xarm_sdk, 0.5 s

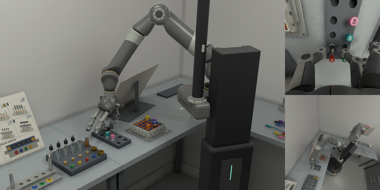R 246 518 56, -3 5 -100, -52 85 6, 15, tips 0 -20 176, 30 115 165, 0 19 178, -30 115 165. Camera -1583 871 976, 89 -26 -37, -28 -96 1
arm.set_servo_cartesian([246.2, 518.2, 55.8, 176.5, 0.1, -148.7])
arm.set_gripper_position(84)
arm.move_thumb(0.0, -19.7, 175.5)
arm.move_index(30.3, 114.6, 164.9)
arm.move_middle(0.0, 18.7, 177.6)
arm.move_ring(-30.3, 114.5, 164.8)

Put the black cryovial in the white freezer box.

arm.set_servo_cartesian([246.2, 518.1, 72.7, 176.5, 0.1, -148.7])
arm.set_gripper_position(0)
arm.move_thumb(0.0, -13.2, 173.4)
arm.move_index(30.3, 99.2, 174.7)
arm.move_middle(0.0, 7.1, 173.5)
arm.move_ring(-30.3, 99.1, 174.6)
